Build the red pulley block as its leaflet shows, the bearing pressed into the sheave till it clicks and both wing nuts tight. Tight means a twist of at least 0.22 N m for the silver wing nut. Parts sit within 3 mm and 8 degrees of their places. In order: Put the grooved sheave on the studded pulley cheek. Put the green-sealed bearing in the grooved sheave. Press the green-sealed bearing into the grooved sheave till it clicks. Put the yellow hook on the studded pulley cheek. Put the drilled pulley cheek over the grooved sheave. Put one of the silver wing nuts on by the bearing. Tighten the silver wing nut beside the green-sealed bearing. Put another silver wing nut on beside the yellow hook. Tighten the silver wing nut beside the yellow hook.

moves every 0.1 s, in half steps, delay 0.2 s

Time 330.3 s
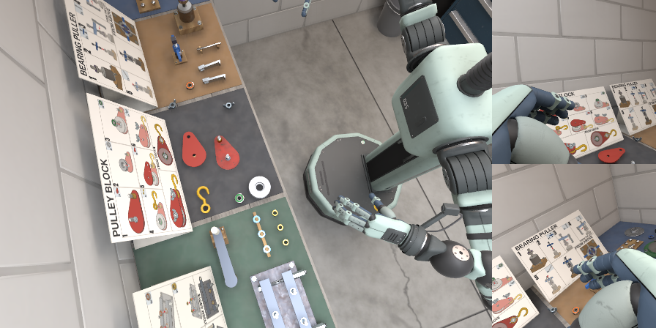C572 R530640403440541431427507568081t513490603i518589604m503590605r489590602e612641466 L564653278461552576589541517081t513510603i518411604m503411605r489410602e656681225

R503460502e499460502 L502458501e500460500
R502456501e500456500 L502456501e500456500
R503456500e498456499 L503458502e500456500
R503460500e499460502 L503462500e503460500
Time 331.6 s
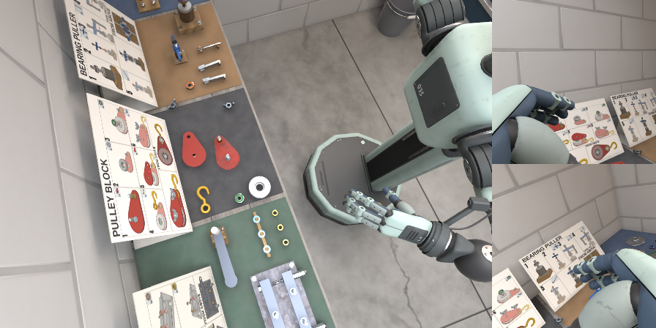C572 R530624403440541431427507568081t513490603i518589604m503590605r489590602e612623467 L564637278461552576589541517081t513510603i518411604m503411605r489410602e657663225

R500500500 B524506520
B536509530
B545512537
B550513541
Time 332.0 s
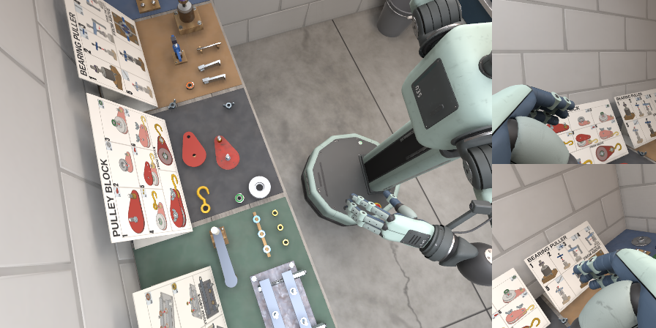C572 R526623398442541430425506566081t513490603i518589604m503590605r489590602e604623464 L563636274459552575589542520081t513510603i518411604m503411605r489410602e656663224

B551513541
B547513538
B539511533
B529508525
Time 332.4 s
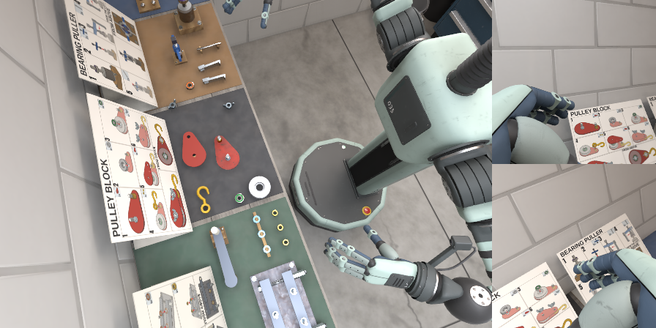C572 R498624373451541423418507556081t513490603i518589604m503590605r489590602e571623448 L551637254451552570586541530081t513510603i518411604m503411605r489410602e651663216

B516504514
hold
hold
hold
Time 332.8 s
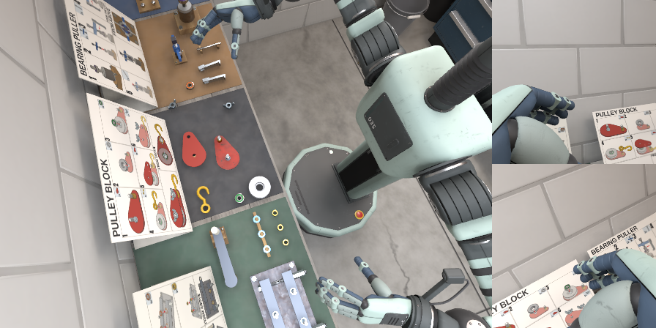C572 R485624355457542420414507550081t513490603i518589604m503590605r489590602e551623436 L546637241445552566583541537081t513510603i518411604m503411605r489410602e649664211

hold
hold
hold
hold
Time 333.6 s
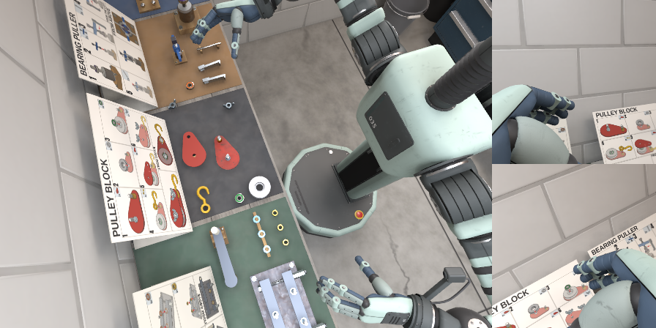C572 R486623356457541420414507550081t513490603i518589604m503590605r489590602e551623436 L547637242445552566583541537081t513510603i518411604m503411605r489410602e649663211

Ri496500500m501455480r501459492
Ri496500500m502456466r502448467 L502498501
Rm501474463r502464457
Rr502485467
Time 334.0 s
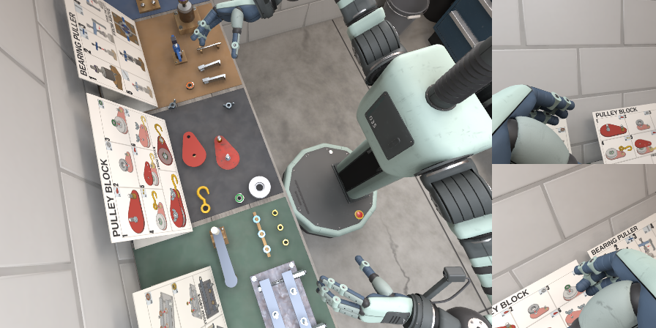C572 R485624356457541420414507550074t513490603i516589604m504563600r490570602e551623436 L547637242445552566583541537081t513510603i518411604m503411605r489410602e649663211

hold
Rm500499497r500499494
R503502500r500501496
R508520489504496498500
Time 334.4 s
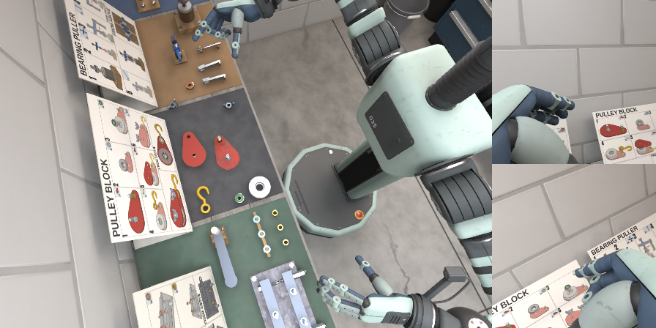C572 R486624356457541420414507550060t513490603i513588604m505537564r492533560e551623436 L547637242445552566583541537081t513510603i518411604m503411605r489410602e649663211

R517544475508492499500
R524568458514490498500
R528584443517486498500
R520590435518484496500
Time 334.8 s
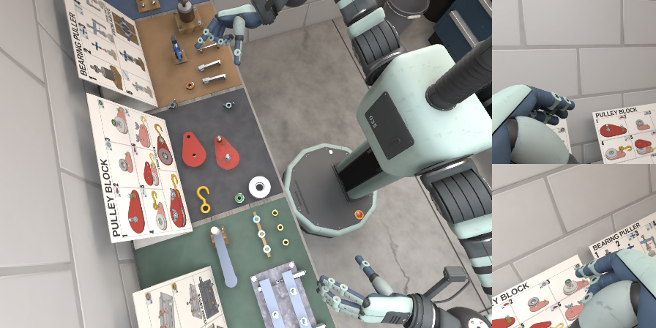C572 R487629353459544420412506548060t513489603i513588604m505536563r492534556e550623436 L547637242445552566583541537081t513510603i518411604m503411605r489410602e649663211

R508586430518484496500
R507590428520486497500
R511596426520486497500e443488426
R520600427518484496500e442498421
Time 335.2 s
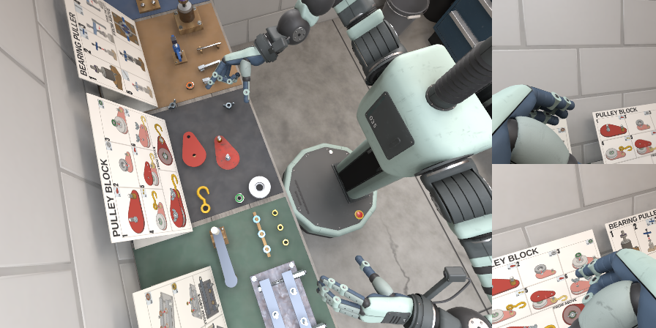C572 R491648339469555423408502538060t513489603i513588604m505536563r492534556e543620428 L547637242445552566583541537081t513510603i518411604m503411605r489410602e649663211

R529604429518484496500e445500410
R540606435520484497500e449504398
R549606439518484496500e454512392
R558606446518486496500e459518386
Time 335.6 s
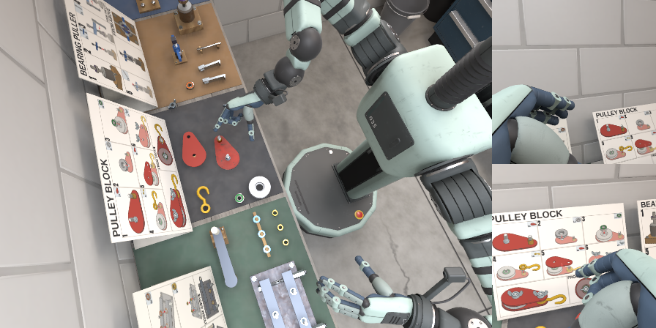C572 R495671323479567429404499527060t513489603i513588604m505536563r492534556e531618410 L547637241445552566583541537081t513510603i518411604m503411605r489410602e649663211

R561604456518486496500
R558604466520484497500
R549604475520484497500
R533606480518486496500
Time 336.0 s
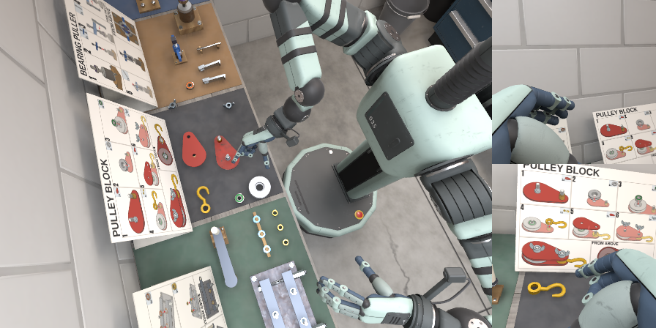C572 R507694310489577438401499516060t513489603i513588604m505536563r492534556e523622385 L547637241445552566583541537081t513510603i518411604m503411605r489410602e649663211

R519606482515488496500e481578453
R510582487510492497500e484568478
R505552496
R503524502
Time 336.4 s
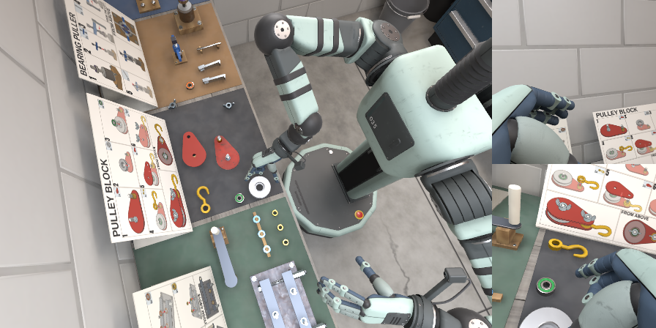C572 R515718305497586448400499505060t513489603i513588604m505536563r492534556e518634369 L547637241445552566583541537081t513510603i518411604m503411605r489410602e649663211

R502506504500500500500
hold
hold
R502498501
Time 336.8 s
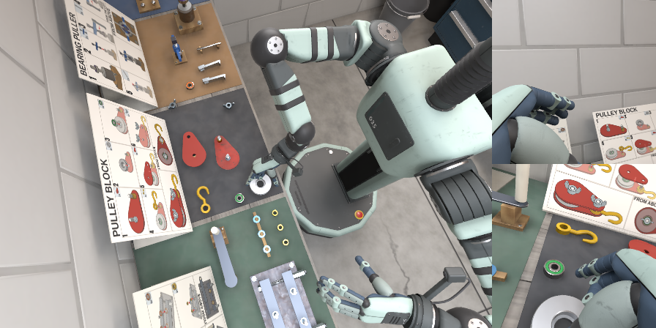C572 R515726305498586450400500504060t513489603i513588604m505536563r492534556e517641368 L547637241445552566583541537081t513510603i518411604m503411605r489410602e649663211

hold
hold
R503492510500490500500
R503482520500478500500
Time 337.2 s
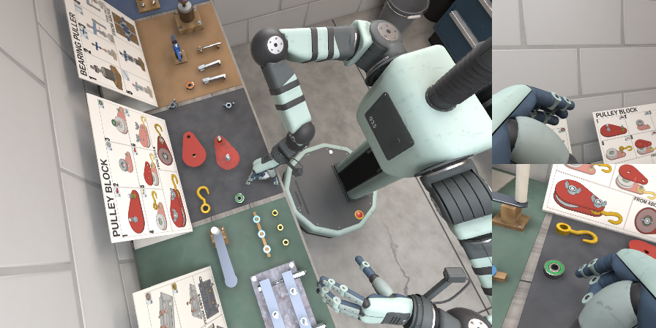C572 R515725305498586450400500504060t513489603i513588604m505536563r492534556e517640368 L547637241445552566583541537081t513510603i518411604m503411605r489410602e649663211

R505482536500468500500e499482607
R508486549500460500500e510478626
R510488553497454500500e521486631
R510492556497450500500e529504630
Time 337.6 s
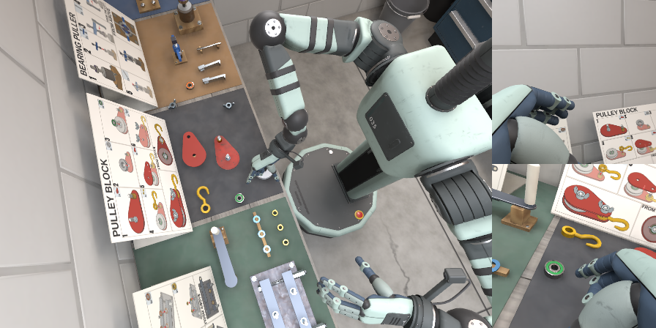C572 R516723308506587451401500489060t513489603i513588604m505536563r492534556e517638382 L547637241445552566583541537081t513510603i518411604m503411605r489410602e649663211

R508500552496456502500e529516610
R506514532497472500500e517526561
R503520512
R500514503
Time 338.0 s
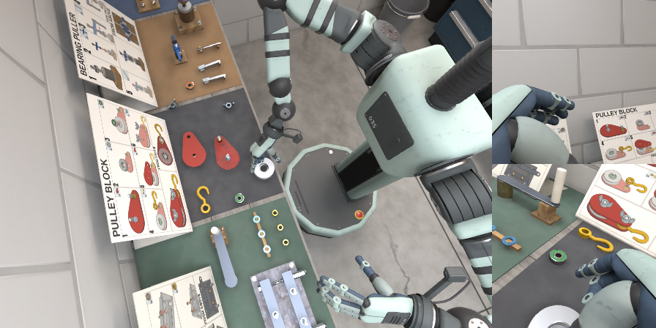C572 R518722320521587455410500457060t513489603i513588604m505536563r492534556e522637408 L547636242445552566583541537081t513510603i518411604m503411605r489410602e649663211

hold
R503500502
hold
R502506504
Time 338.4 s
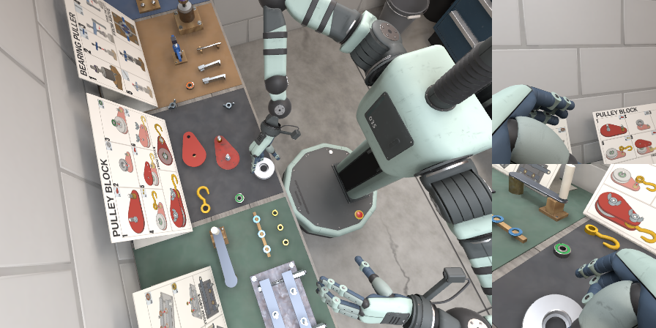C572 R518725321524586456412500453060t513489603i513588604m505536563r492534556e522640410 L547637241445552566583541537081t513510603i518411604m503411605r489410602e649663211

R498524509
R497536510
R500538507499500502500
R500534503
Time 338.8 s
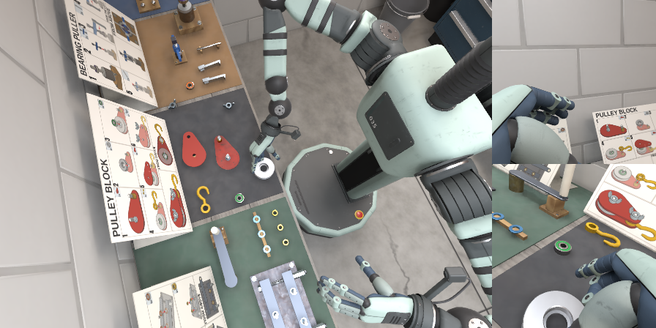C572 R519728322524587456412500453060t513489603i513588604m505536563r492534556e522642411 L547637241445552566583541537081t513510603i518411604m503411605r489410602e649663211

R500526503
R502516501
hold
hold
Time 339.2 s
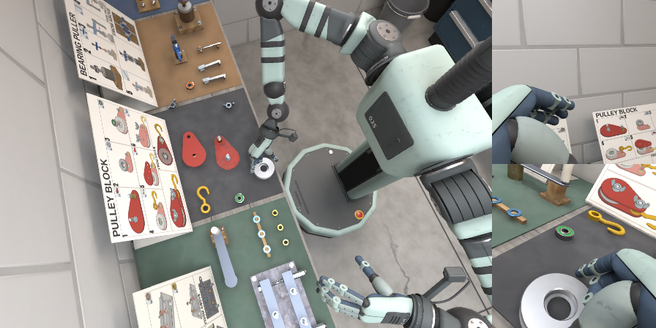C572 R518735323523587456412500453060t513489603i513588604m505536563r492534556e521648410 L547637241445552566583541537081t513510603i518411604m503411605r489410602e649663211

hold
hold
hold
R502498504
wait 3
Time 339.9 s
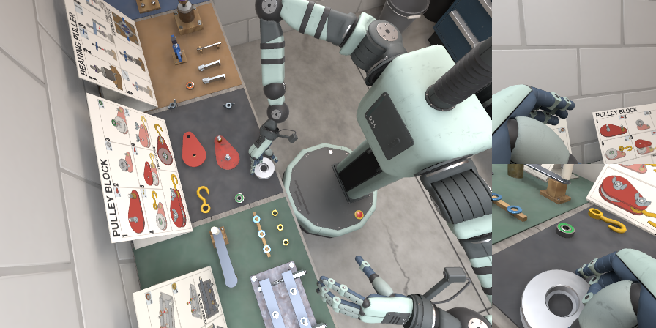C572 R518736323523587456412500453060t513489603i513588604m505536563r492534556e521649410 L547637241445552566583541537081t513510603i518411604m503411605r489410602e649663211

Rt500502501i500497501
Rt500505501i500495501
Ri500495501
Rt500505501i500501500
Ri500503499
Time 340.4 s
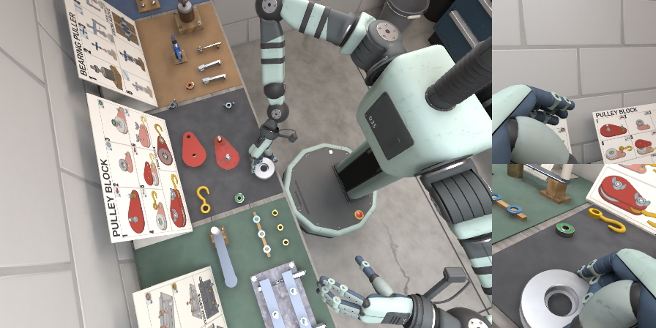C572 R518736323523587456412500453056t513492604i513584606m505536563r492534556e521649410 L547637241445552566583541537081t513510603i518411604m503411605r489410602e649663211

Rt500500501i500501500
Rt500506502i500492502m500500498r500500498
Rt500513502i500485502m500500497
R502492501t500515502i500484502r500500497
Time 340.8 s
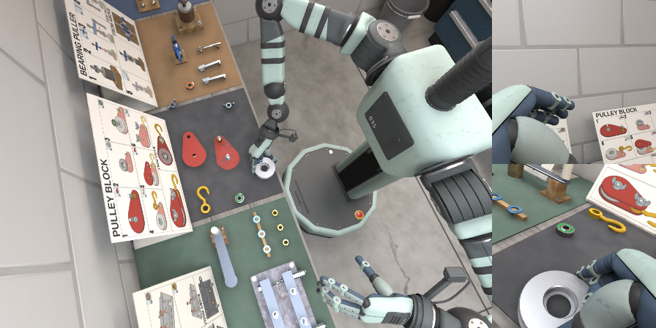C572 R518736323523587456412500453052t513495605i513583606m505536563r492534556e521649410 L547637241445552566583541537081t513510603i518411604m503411605r489410602e649663211

R500472503500504500500t500516502i500485501m500500497
R495452504500516500500t500516502i500485501r500500498
R488438509501532498500t501516502m500500497r500500498
R475440513501546498500r500500498
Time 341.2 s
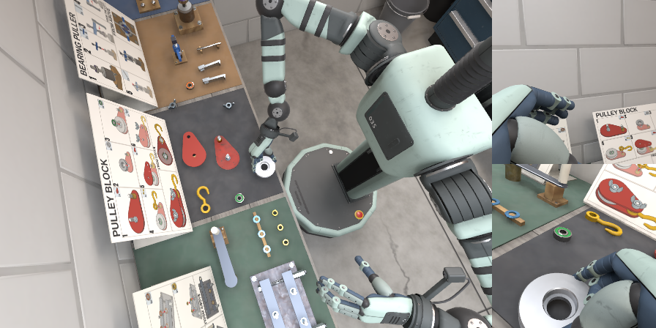C572 R518732323522587455410500456048t512497605i513579606m505536559r492534553e521647410 L547637241445552566583541537081t513510603i518411604m503411605r489410602e649663211

R451460518500554500500i501486501m500500497r500500498e497452465
R432482524500556500500
R421494528501556498500m500500498r500500498
R417498530502558501500
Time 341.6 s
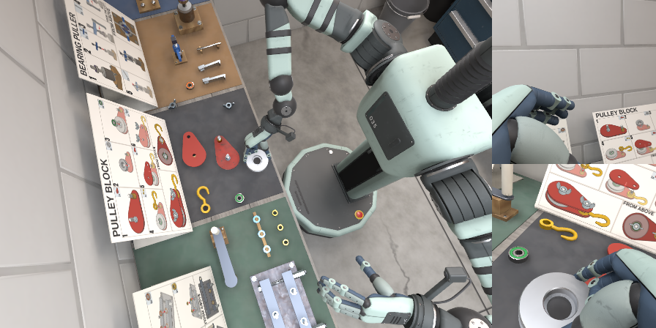C572 R509722326506586450401500489048t512497605i512579606m505536556r492534550e522636407 L547637241445552566583541537081t513510603i518411604m503411605r489410602e649663211

R418502528502556501500m500501498r500501498
R433508522500546500500
R464516515500528500500
R488520509i501485501r499501499
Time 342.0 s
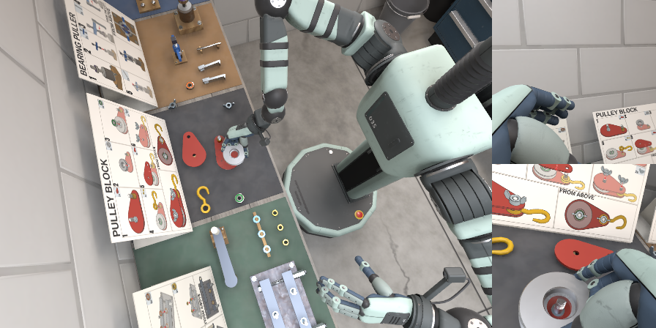C572 R491722332485586452404500529048t512498605i513579606m505537554r492535548e520630394 L547637241445552566583541537081t513510603i518411604m503411605r489410602e649663211

R499512504
hold
hold
R497502500493500502500
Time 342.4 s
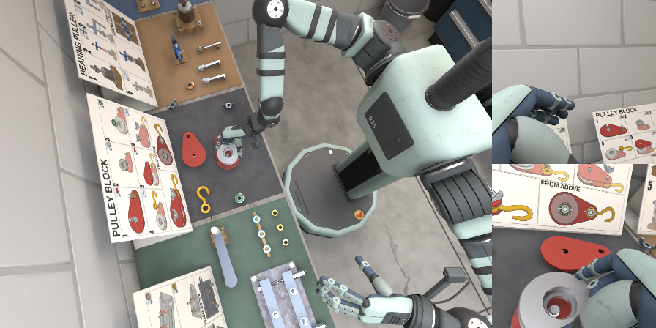C572 R488725333482586453407500537048t512498605i513579606m505537553r491536547e518633389 L547637241445552566583541537081t513510603i518411604m503411605r489410602e649663211

R494508498488500503500
R496516502
R499524504
R500528503497502500500
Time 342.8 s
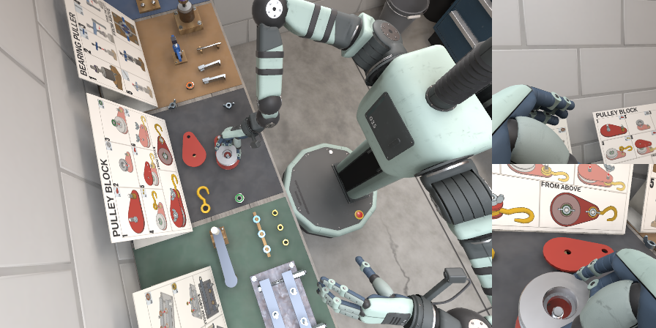C572 R487726332480584449407501537048t512498605i513579606m505537553r491536547e518634391 L547637241445552566583541537081t513510603i518411604m503411605r489410602e649663211

R502526501e494526501
R502514501
R502504501
hold
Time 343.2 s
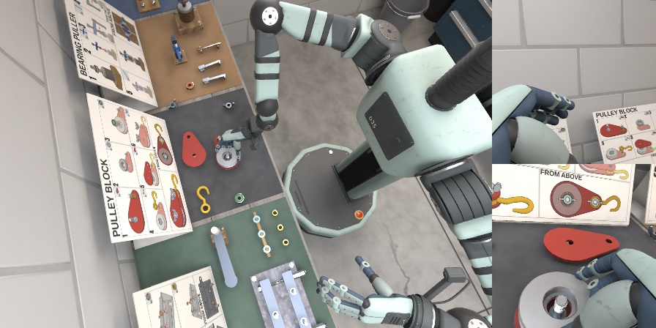C572 R487732332480583448407501538048t512498605i513579606m505537553r491536547e517639391 L547637241445552566583541537081t513510603i518411604m503411605r489410602e649663211

hold
R503500502t502513502i500487501
R505504504t502511501i500490501
R503508502t502509501i500492501
R502510501t500507501i500493501
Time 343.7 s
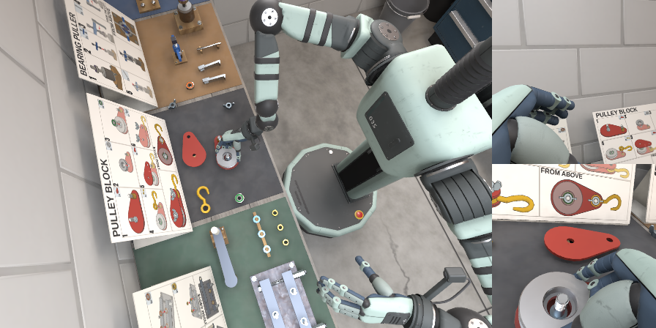C572 R487733332480583448407501538048t513497605i513579606m505537553r491536547e517640391 L547637241445552566583541537081t513510603i518411604m503411605r489410602e649663211

R502506501t500506501i500494501
Rt500505501
Ri500495501
Rt500505501
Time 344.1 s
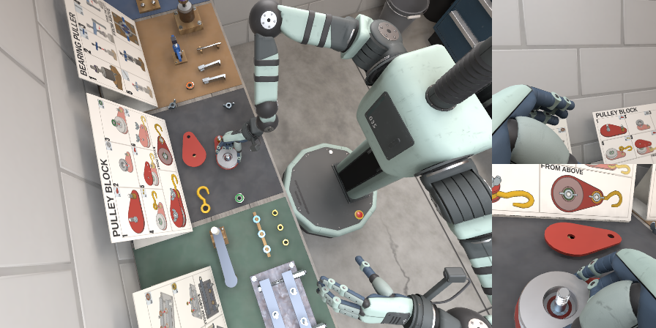C572 R487734332480583448407501538049t513497605i513580606m505537553r491536547e517641390 L547637241445552566583541537081t513510603i518411604m503411605r489410602e649663211

Rt500504501i500496501
Rt500501500i500498500
Rt501500500i500499500
Rt500499500i500501500
hold
Rt500499500i500501500
Rt500498499i500502499
Rt500497499i500503499
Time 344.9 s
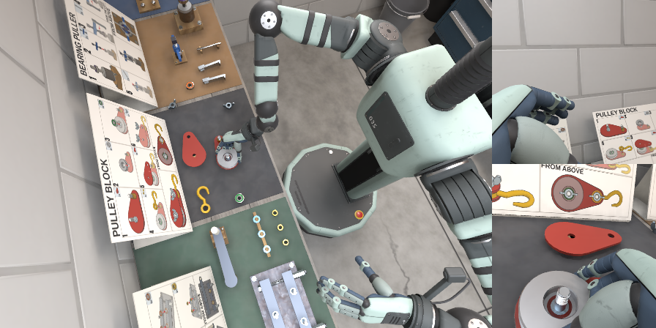C572 R487735332480583448407501538053t513495605i513583606m505537553r491536547e517642390 L547637241445552566583541537081t513510603i518411604m503411605r489410602e649663211

hold
Rt500497499i500504499m500499504r500499504
Rm500500505r501498505
Ri500502499m500500505r501498506
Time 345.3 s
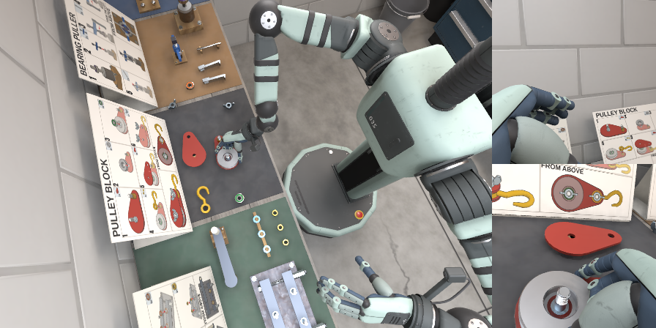C572 R487735332480583448407501538057t513492604i513586605m505537553r491536547e517642390 L547637241445552566583541537081t513510603i518411604m503411605r489410602e649663211

Rt499499500m500500505r500499504
Rm500500504r500500503
Rt500499500i500503499m500500503
hold
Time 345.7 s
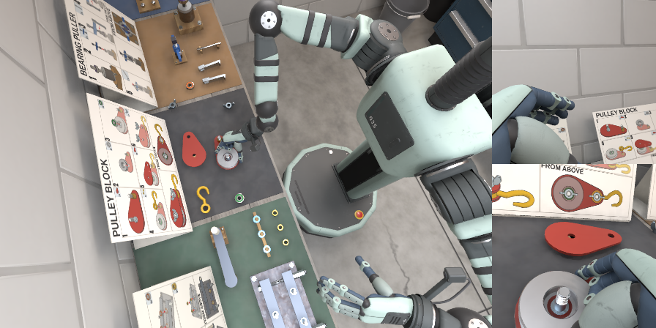C572 R487735332480583448407501538059t513490603i513586605m505537560r492534554e517642390 L547637241445552566583541537081t513510603i518411604m503411605r489410602e649663211

Rr500500501
hold
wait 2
R502474501500498500500t500503501i500496501
R502450497500496500500t500507501i500493501
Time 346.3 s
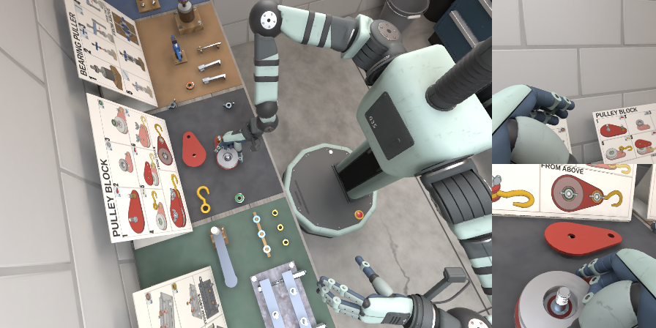C572 R487735332480583448407501538060t513489603i513588604m505537562r492534556e517642390 L547637241445552566583541537081t513510603i518411604m503411605r489410602e649663211

R510436470503482500500t500510501i500491501
R519438439504466501500t500511500i500492499
R527458408506456502500t500510500
R532484389504454501500t500510500i500497498
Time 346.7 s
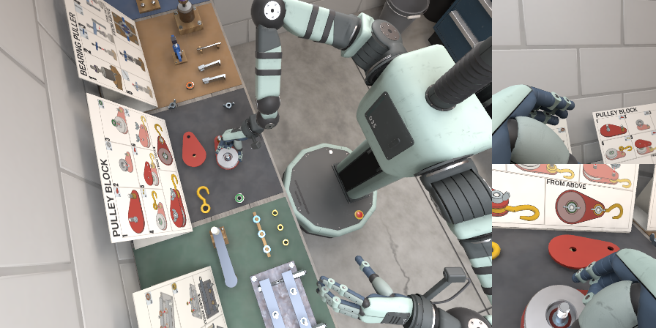C572 R488726329483584448405501532049t513496605i513578607m505537562r492534556e518635391 L547637242445552566583541537081t513510603i518411604m503411605r489410602e649663211

R531496383506454499500t500505500i500500499e496508436
R531504390504458501500t500504500i500497500
R520516430502472501500t500501500i500497500
R511526473500488500500t500507500i500491500m500500499r500500499
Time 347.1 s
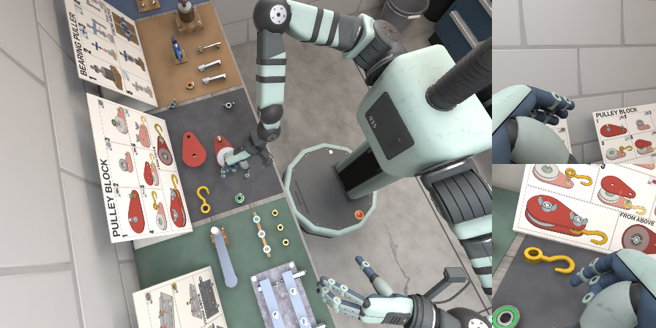C572 R495721306501586449400500499035t513508605i513573605m505537562r492534556e518631381 L547637241445552566583541537081t513510603i518411604m503411605r489410602e649663211

R504518495t500501500i500498500m500500501r499500500
R500506503t500505500i500494500m500499500r500500499
Rt500498500i500502500m500500501r500500501
hold
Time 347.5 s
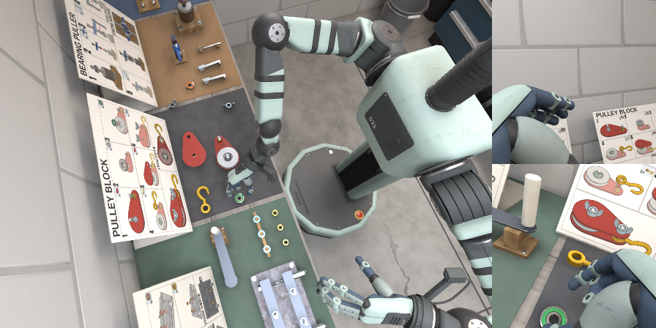C572 R498725296507587451401500486027t513512605i513567605m505537562r491534555e518635374 L547637241445552566583541537081t513510603i518411604m503411605r489410602e649663211

R500502503
R499518502
R497534500
R499538502
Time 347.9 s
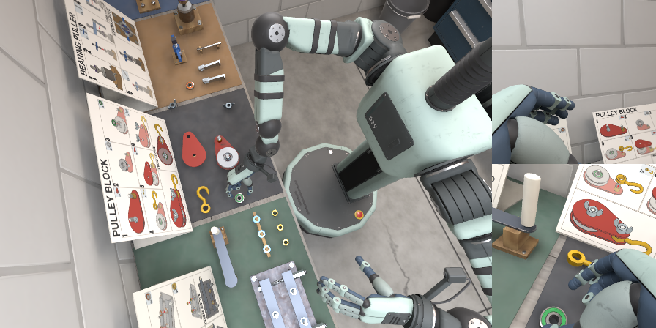C572 R497725296507587450401500486029t513511605i513568605m505537563r491534556e518635374 L547637241445552566583541537081t513510603i518411604m503411605r489410602e649663211

R500534503
R500526503
R500518503
hold
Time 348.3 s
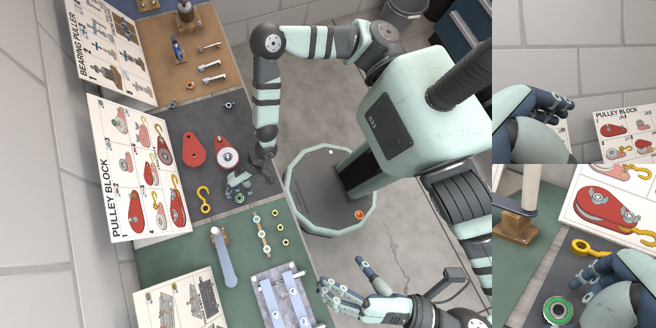C572 R497733296507587450401500486030t513510605i513568605m505537563r491534556e517641372 L547637241445552566583541537081t513510603i518411604m503411605r489410602e649663211

hold
hold
Rt500504500i500497500
Rt500505500i500495500
Rt500505500i500495500
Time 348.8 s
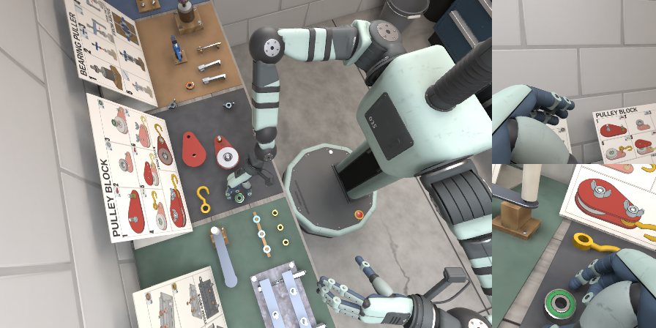C572 R497736296507587450401500486030t513510605i513568605m505537563r491534556e516643372 L547637241445552566583541537081t513510603i518411604m503411605r489410602e649663211

Rt500504500i500495500
Rt500504500i500495500
Rt500504500i500495500
Rt500504500i500495500
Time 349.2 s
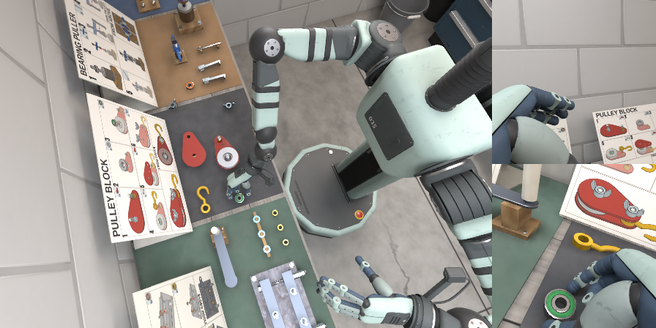C572 R497736296507587450401500486021t513516605i513562605m505537563r491534556e516643372 L547637241445552566583541537081t513510603i518411604m503411605r489410602e649663211

Rt500504500i500499500
Rt500503499i500497499r500500499
Rt500507498i501492498m500500498r500500498
R502500501t501511497i502487497m500500497r500500497
Rt501512497i502487497
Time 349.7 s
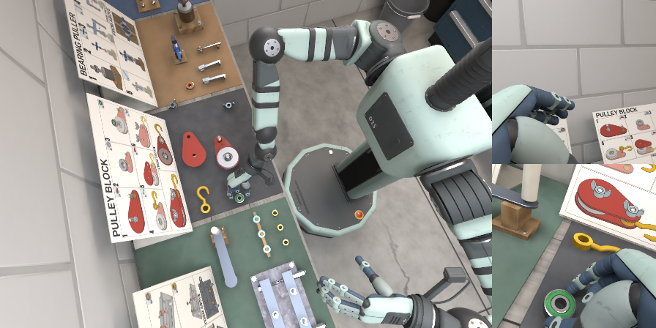C572 R497736296507587450401500486017t513519605i513560606m505537563r491534556e516643372 L547637241445552566583541537081t513510603i518411604m503411605r489410602e649663211

R502486504t501513497i501487497m500500497r500500498
R501464506r500500498
R497444518500504500500m500500497r500500498
R493430535500508500500t501513497i502487496r500500498
